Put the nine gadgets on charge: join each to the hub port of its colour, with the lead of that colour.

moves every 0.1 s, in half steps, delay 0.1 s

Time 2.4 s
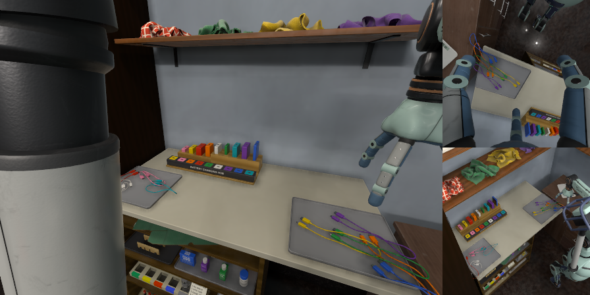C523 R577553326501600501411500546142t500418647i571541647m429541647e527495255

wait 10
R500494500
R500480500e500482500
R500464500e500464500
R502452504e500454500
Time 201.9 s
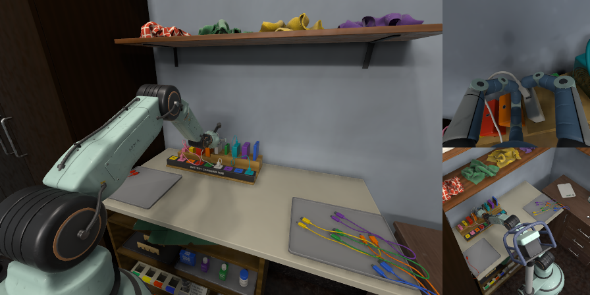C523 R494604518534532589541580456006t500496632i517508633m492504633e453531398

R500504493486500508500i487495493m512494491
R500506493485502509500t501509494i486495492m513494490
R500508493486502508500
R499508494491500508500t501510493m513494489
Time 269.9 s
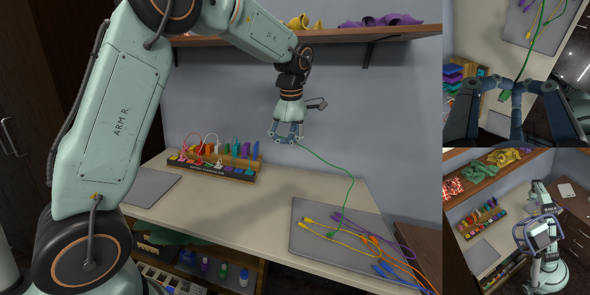C523 R550560398516597518450524417004t500486632i500502633m488507632e472481336

R418470550521454466500
R417480555520456467500
R418488557518456468500
R416498562517454466500
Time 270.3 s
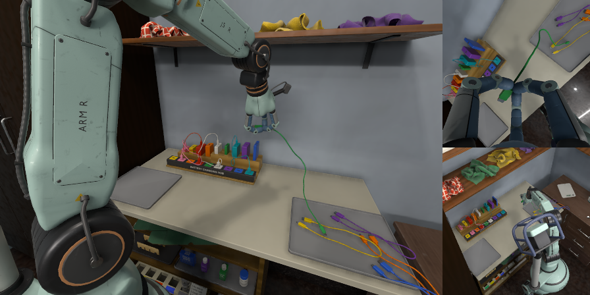C523 R532554409530587540488545411004t500486632i500502633m488507632e455474326

R418508566515454467500
R420520569513456467500
R425528569512460469500
R447526551508472479500
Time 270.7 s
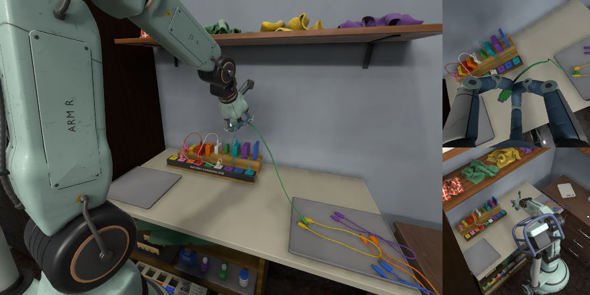C523 R514555424534573560530552420004t500486632i500502633m488507632e449473321

R470520532503484486500
R480514524503488489500
R478514525502490492500
R478514525502490492500
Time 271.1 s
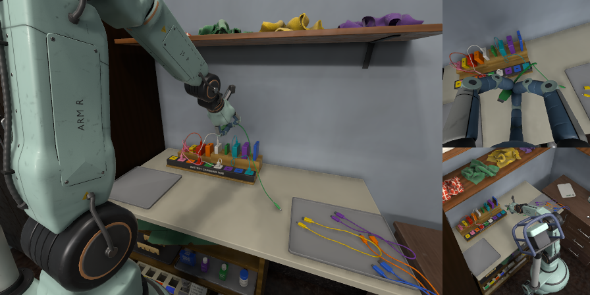C523 R506559433534566568549549428004t500486632i500502633m488507632e450474324

R480514521501490490500
R478518525503488489500
R462536546505480481500
R449556563504472472500
